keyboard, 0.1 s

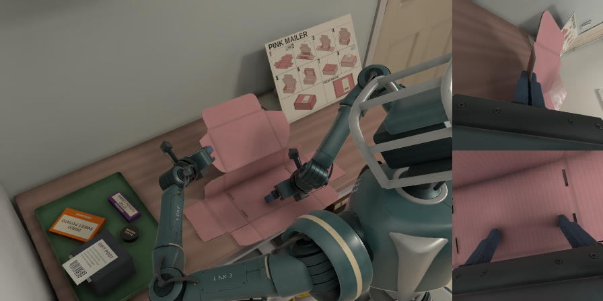R 169 1003 904, -28 84 46, 86 0 51, 100. L -58 880 958, 38 31 87, 75 -65 -10, 2. Base. Camera 1021, 0 68 74, 100 0 0

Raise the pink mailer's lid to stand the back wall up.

L> d7 r2 s12 i4 j2 x2
